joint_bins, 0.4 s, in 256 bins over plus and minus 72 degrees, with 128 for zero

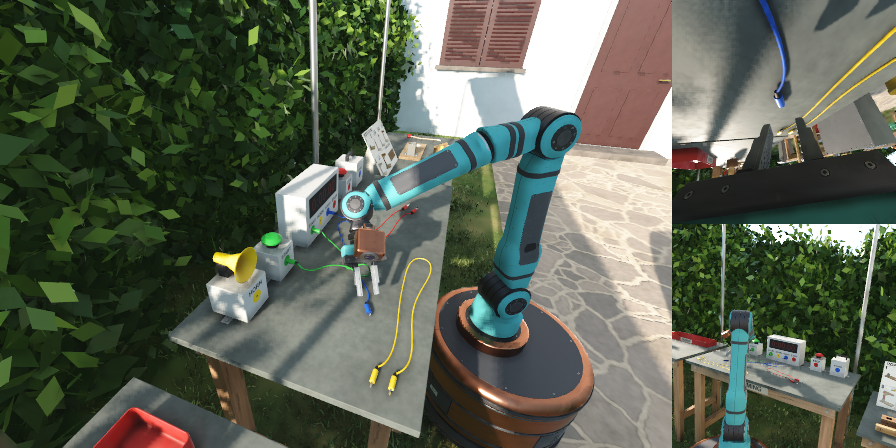R joints -34 1 114 47 72 -108, 452 454 60, -39 58 -71, -83 -56 0, 32. Camera 291 1038 618, 34 -79 -51, -91 -41 1

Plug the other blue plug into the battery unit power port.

130 131 133 138 127 118 75
